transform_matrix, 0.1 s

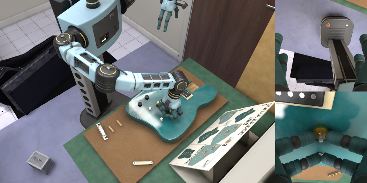R 560 -155 63, -5 -25 -97, 98 -18 0, 11, tips 19 -14 110, 19 13 110, -19 7 109, -19 -8 109. L 350 217 300, 0 0 -100, 0 -100 0, 112, tips 19 66 131, 19 -66 131, -19 -66 131, -19 66 131. Base. Camera 765 -708 1016, -34 50 -80, 85 53 -3
right matrix: 0.175 0.983 -0.046 0.560 0.952 -0.181 -0.245 -0.155 -0.249 -0.001 -0.968 0.063; gripper: 0.011; thumb: 0.019 -0.014 0.110; index: 0.019 0.013 0.110; middle: -0.019 0.007 0.109; ring: -0.019 -0.008 0.109
left matrix: 1.000 0.001 -0.002 0.350 0.001 -1.000 -0.002 0.217 -0.002 0.002 -1.000 0.300; gripper: 0.112; thumb: 0.019 0.066 0.131; index: 0.019 -0.066 0.131; middle: -0.019 -0.066 0.131; ring: -0.019 0.066 0.131
base: 0.000 0.000 0.000

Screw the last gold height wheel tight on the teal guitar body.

right matrix: 0.657 0.733 -0.176 0.549 0.710 -0.680 -0.184 -0.149 -0.254 -0.004 -0.967 0.063; gripper: 0.000; thumb: 0.019 -0.010 0.108; index: 0.019 0.008 0.106; middle: -0.019 0.004 0.106; ring: -0.019 -0.005 0.106
